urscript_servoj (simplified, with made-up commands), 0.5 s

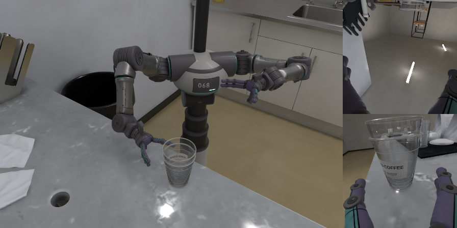R joints 137 29 -7 91 102 -57 -56, 486 -240 64, 82 57 -8, 57 -82 0, 83, tips 0 -50 96, 8 50 97, -8 49 97. L joints 107 45 91 104 135 6 59, 404 3 199, 44 -90 7, 90 44 2, 83, tips 0 64 87, 8 -63 88, -8 -63 88. Torso joints 267. Camera 1073 -309 653, -79 14 -60, 17 99 0
right: servoj([2.3883, 0.5060, -0.1252, 1.5872, 1.7770, -0.9925, -0.9792])
right: rq_move(0)
right: set_thumb([0.000, -0.050, 0.096])
right: set_index([0.008, 0.050, 0.097])
right: set_middle([-0.008, 0.049, 0.097])
left: servoj([1.8716, 0.7797, 1.5830, 1.8170, 2.3552, 0.1101, 1.0339])
left: rq_move(0)
left: set_thumb([0.000, 0.064, 0.087])
left: set_index([0.008, -0.063, 0.088])
left: set_middle([-0.008, -0.063, 0.088])
set_torso([0.267])

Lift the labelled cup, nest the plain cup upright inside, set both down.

right: servoj([2.6510, 0.5375, -0.3201, 1.7330, 1.6415, -1.0385, -0.8880])
right: set_index([0.008, 0.049, 0.097])
left: rq_move(1)
left: set_thumb([0.000, 0.063, 0.087])
